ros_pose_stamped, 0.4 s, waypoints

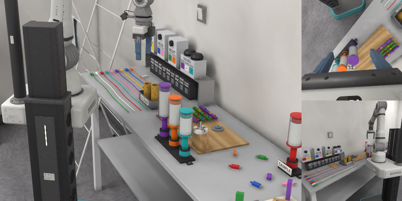R -29 -370 363, 0 0 -100, 97 -23 0, 90. Base. Camera -1940 -694 919, 92 14 -36, 15 -99 0
pose: {position: {x: -0.0295, y: -0.3695, z: 0.3632}, orientation: {x: 0.785, y: 0.619, z: 0.002, w: 0.000}}
gripper: {position: 0.0904}
base: {forward: 0.0000, left: 0.0000, turn_left: 0.000}

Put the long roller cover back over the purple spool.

finished: true
